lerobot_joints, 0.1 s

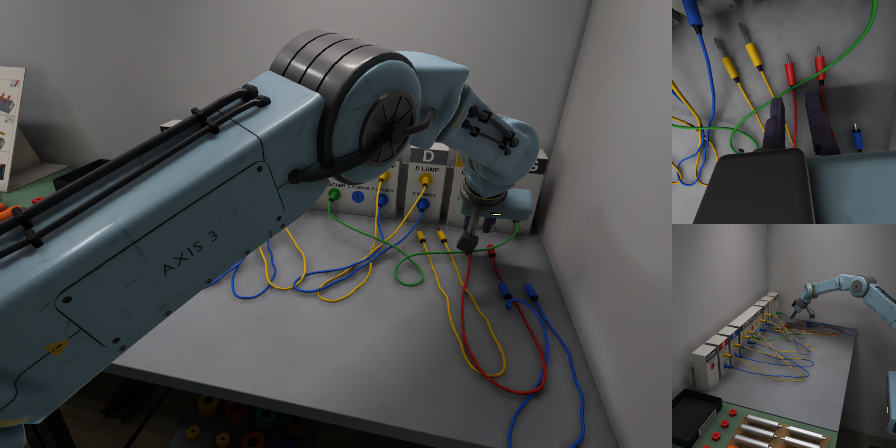R joints 38 62 10 54 2 48 -60, 726 -374 897, 50 3 -86, 5 -100 0, 21. Torso joints 493. Base. Camera 38 -300 1238, 86 21 -47, 25 -97 1
{"j1.pos": 37.6, "j2.pos": 61.7, "j3.pos": 9.7, "j4.pos": 53.7, "j5.pos": 2.1, "j6.pos": 48.4, "j7.pos": -59.6, "grip.pos": 30, "t1.pos": 493.3, "forward.pos": 0.0, "left.pos": 0.0, "turn_left.pos": 0.0}

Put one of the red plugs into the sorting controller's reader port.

{"j1.pos": 37.4, "j2.pos": 62.3, "j3.pos": 9.6, "j4.pos": 53.1, "j5.pos": 2.1, "j6.pos": 48.3, "j7.pos": -59.4, "grip.pos": 30, "t1.pos": 493.2, "forward.pos": 0.0, "left.pos": -0.2, "turn_left.pos": 0.0}
